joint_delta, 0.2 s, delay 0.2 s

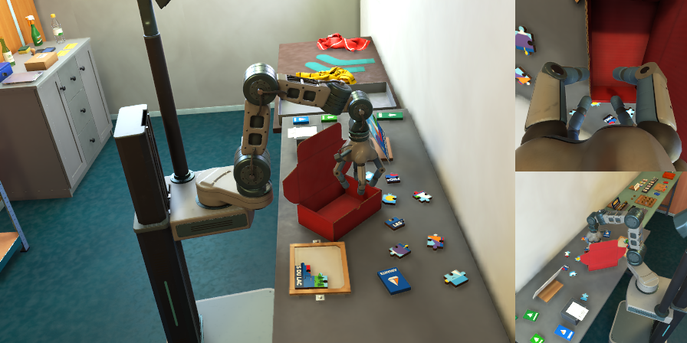R joints 44 -36 4 113 0 64 -88, 499 -161 131, 0 0 -100, 17 99 0, 60, tips 0 -39 157, 40 0 158, 0 40 158, -40 0 158. Torso joints 576. Base. Camera 91 -1467 1022, 6 85 -52, 98 -14 -11

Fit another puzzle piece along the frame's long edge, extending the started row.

R377525638360495498596501t500500500i500500500m500500500r500500500 B500500500
